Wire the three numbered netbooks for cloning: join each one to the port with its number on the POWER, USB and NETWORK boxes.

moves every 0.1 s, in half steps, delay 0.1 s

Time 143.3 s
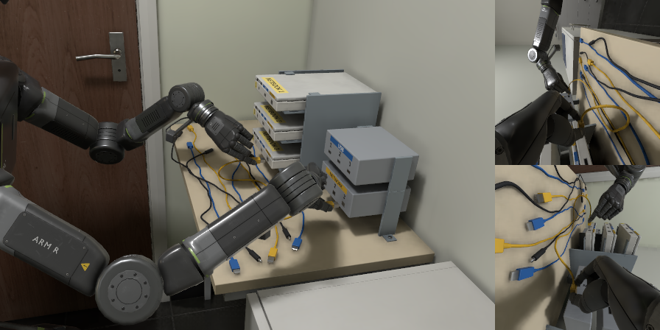C527 R545625452570562535460493592004t514533625i516558626m507545562r490543556l478542551e460622382 L506624499576563515476507597003t512466625i516442627m507455562r490457556l478458550e405635538

Re491526559
Re490520561
Re491514559
R497498501
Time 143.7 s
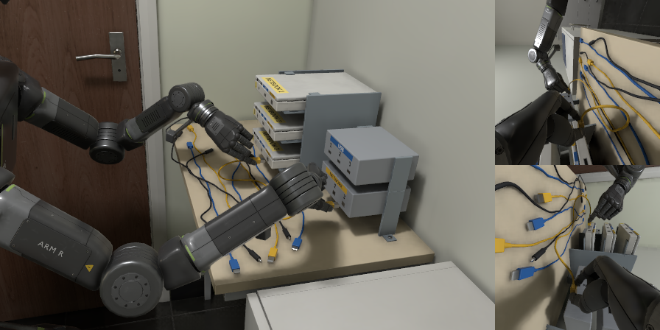C527 R545625452570562535460492591004t514533625i516558626m507545562r490543556l478542551e457626393 L506623499576563515476507597003t512466625i516442627m507455562r490457556l478458550e406635538

hold
hold
hold
hold
R503494499 L497496501501496498500
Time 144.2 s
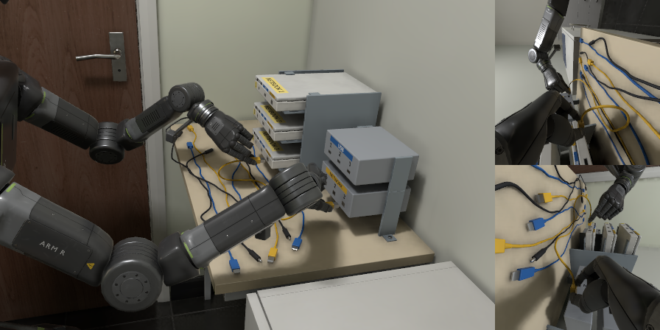C527 R545625452570563535461493592004t514533625i516558626m507545562r490543556l478542551e457627395 L506624499576563515476507597003t512466625i516442627m507455562r490457556l478458550e405635538

R505494498501498498500t503512497i501488496 L499496502500494496500t503485496
R506494496501496498500e510486491 L500496500500494496500
R505498498e509486489 L502496501
R504496500e507488492 L502496501501498498500
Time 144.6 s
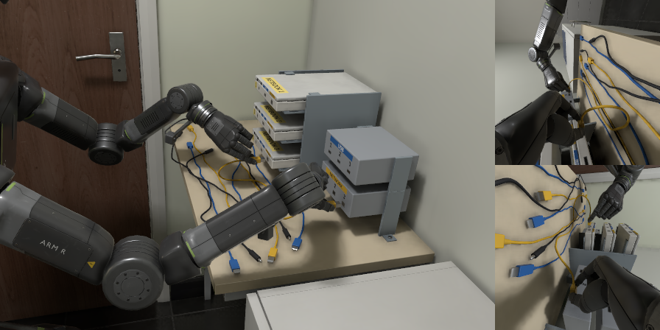C527 R546625452569562536459493591004t514532625i516558626m507545562r490543556l478542551e459625393 L506623499577561517472508596003t512466625i516442627m507455562r490457556l478458550e405636537

R504498502 L504498502
R504498502 L504498502
R504498502 L506498502
R506496502 L506498502
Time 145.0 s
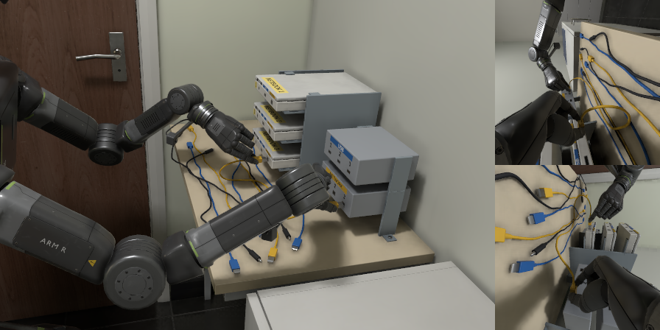C527 R548625452570562536459493591004t514532625i516558626m507545562r490543556l478542551e459624393 L507623499577561518472508596003t512466625i516442627m507455562r490457556l478458550e405636537

R506498500 L507498503
R508498501t501513496i502486495 L507498503
R509498499t500515495i503484494 L507500503
R509498499t499517494i503482493 Lt503483494i503516495
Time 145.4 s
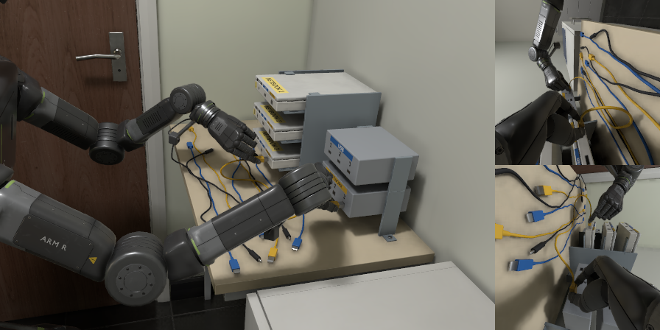C527 R548625453569562537459492591003t516533625i516558626m507545562r490543556l478542551e460623394 L509623500577561518472508596003t512466625i516442627m507455562r490457556l478458550e406635537

Rt500518494i504479492 Lt503481493i503518494
Rt499520493i504477490 Lt503479493i503520493
Rt499521493i504474489 Lt503478492i503523491
Lt504476491i505525490
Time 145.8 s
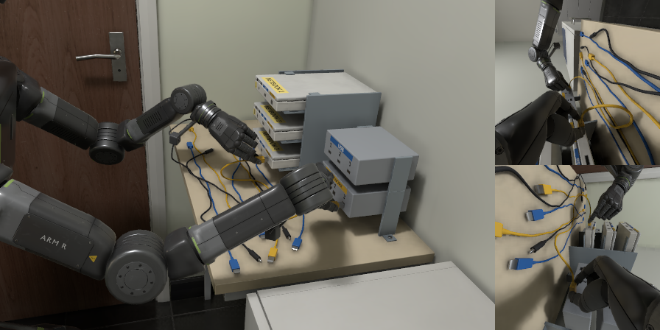C527 R549625452569562537459492591002t516535624i519559626m507545562r490543556l478542551e460622394 L509623500577561517472508596002t513465625i516442627m507455562r490457556l478458550e406635537

Ri502475489 Lt504475490i503526489
hold
hold
R494498498
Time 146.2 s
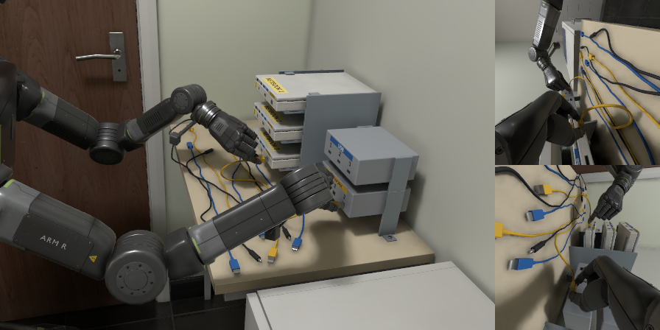C527 R549625452569562537459492591002t516535624i517559626m507545562r490543556l478542551e460622394 L509623500577561517472508596002t513465625i516442627m507455562r490457556l478458550e406635536

R484498498
R484498498
Rt504516495i502483493
R496494500t506511497i500489496
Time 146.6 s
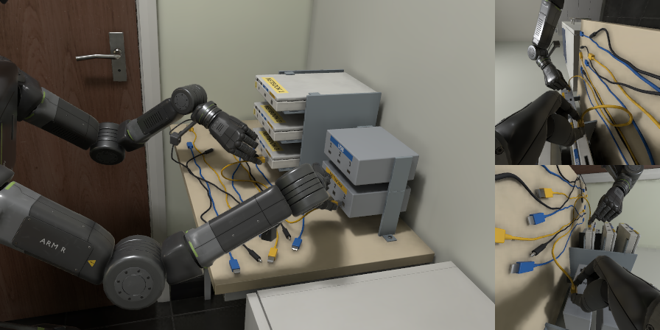C527 R547625452570562536459493591002t509534624i517556626m507545562r490543556l478542551e459625393 L509624500577561517472508596002t513465625i516442627m507455562r490457556l478458550e406635537

Rt507511497
R501496503t507512497i501489496
R504498502
R504498502
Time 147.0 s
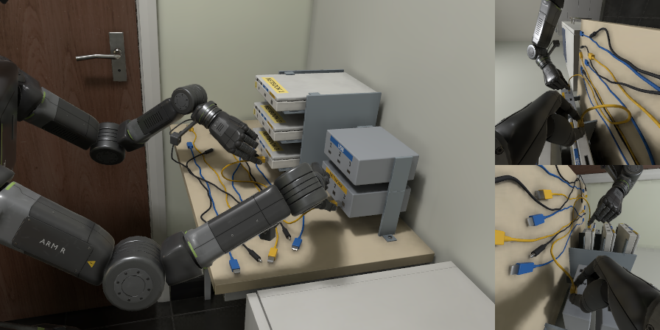C527 R547625452570562536459493591004t513532625i516556626m507545562r490543556l478542551e459624393 L509624500577561517472508596002t512465625i516442627m507455562r490457556l478458550e406635537

R504498502t502514496
R506498502
R507498503
R508498501
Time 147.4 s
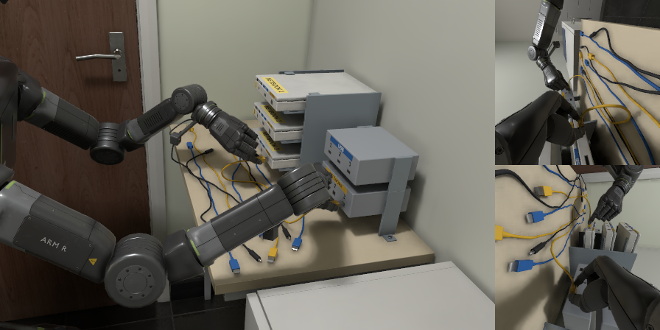C527 R548625453569562536459493591004t514532625i516557626m507545562r490543556l478542551e460623393 L509623500577561518472508596002t512465625i516442627m507455562r490457556l478458550e406635537

R508498501t502516495i502487495
Rt502518494i502485494 Lt504481494i503519493
Rt502520493i503483493 Lt504479493i504521492
Rt502522492i503481492 Lt504477492i504523491
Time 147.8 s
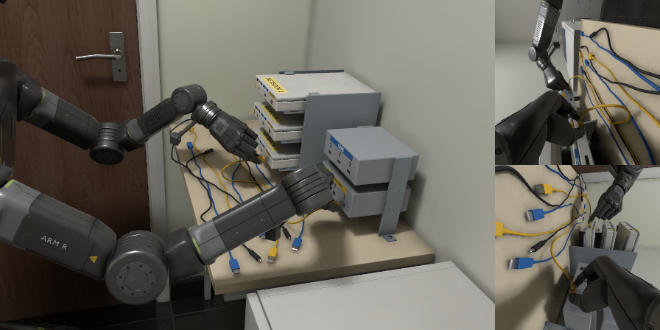C527 R549625452569562537459493591003t515532625i516556625m507545562r490543556l478542551e460622394 L509623500577561518472508596002t512465625i516442627m507455562r490457556l478458550e406635537

Rt502524491i503479491 Lt505474490i504525490
Rt502524491i502478490 Lt503476491i501524490
Lt504475490i502526489
hold
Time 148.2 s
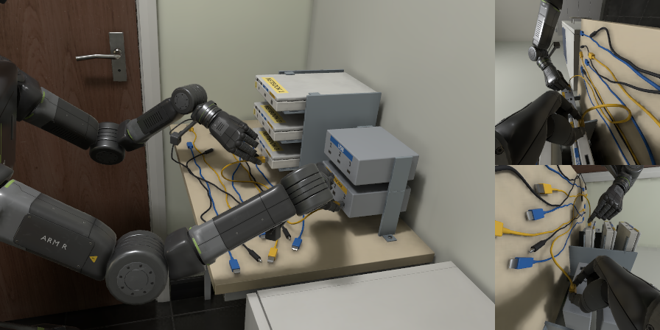C527 R549625452569562536459493591002t514533625i519556626m507545562r490543556l478542551e460622394 L509623500577561518472508596002t513465625i517442627m507455562r490457556l478458550e406635537

hold
R490496503
R480496501
R481498499t506523492
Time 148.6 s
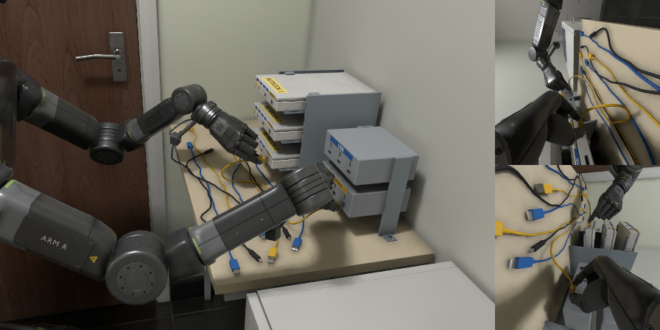C527 R548625453569562536459493591002t512534624i519556626m507545562r490543556l478542551e459624393 L509624500577561518472508596002t512465625i516442627m507455562r490457556l478458550e406635537

R491496496t508517495i500484494
R498496495502500501500t508511497i499489496
R500496496504500502500i499489496
R501498498504500502500
